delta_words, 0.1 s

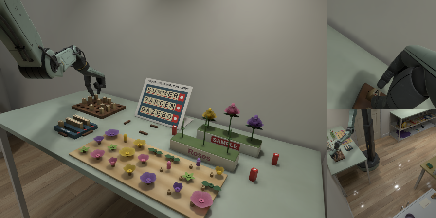R -376 386 1171, 2 100 2, 59 -2 81, 9, tips 19 36 148, 21 76 150, 8 52 90, -13 48 80. Camera 445, 1 38 93, 100 -3 0

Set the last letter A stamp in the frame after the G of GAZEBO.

R left 1 down 9 away 1 tipaway 0 open 1t500500500i500500500m500500500r500500501
